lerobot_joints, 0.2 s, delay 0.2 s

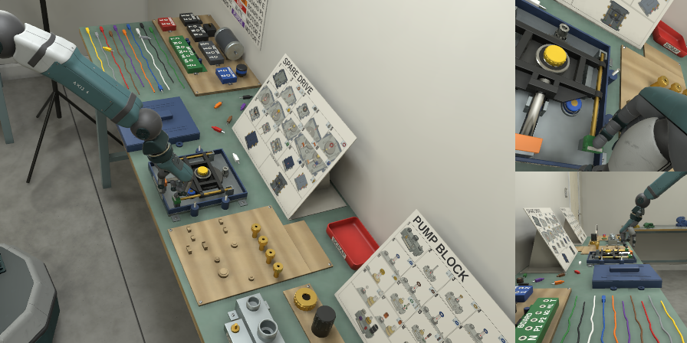R joints -55 55 73 29 0, 431 549 58, -14 -20 -97, 56 79 -24, 13, tips 15 27 124, 16 66 125, 6 44 75. Torso joints 677. Base. Camera 1372 72 1109, -58 47 -67, 53 84 12
{"j1.pos": -54.6, "j2.pos": 55.3, "j3.pos": 72.6, "j4.pos": 29.2, "j5.pos": 0.2, "grip.pos": 13, "thumb_x.pos": 15.2, "thumb_y.pos": 27.0, "thumb_z.pos": 124.4, "index_x.pos": 15.6, "index_y.pos": 65.6, "index_z.pos": 125.3, "middle_x.pos": 6.5, "middle_y.pos": 43.9, "middle_z.pos": 74.6, "t1.pos": 676.8, "forward.pos": 0.0, "left.pos": 0.0, "turn_left.pos": 0.0}

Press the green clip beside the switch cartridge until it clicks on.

{"j1.pos": -54.7, "j2.pos": 56.8, "j3.pos": 72.3, "j4.pos": 28.2, "j5.pos": 0.1, "grip.pos": 14, "thumb_x.pos": 15.2, "thumb_y.pos": 27.3, "thumb_z.pos": 124.4, "index_x.pos": 15.4, "index_y.pos": 67.2, "index_z.pos": 125.7, "middle_x.pos": 6.5, "middle_y.pos": 43.9, "middle_z.pos": 74.7, "t1.pos": 676.3, "forward.pos": 0.0, "left.pos": 0.0, "turn_left.pos": 0.0}
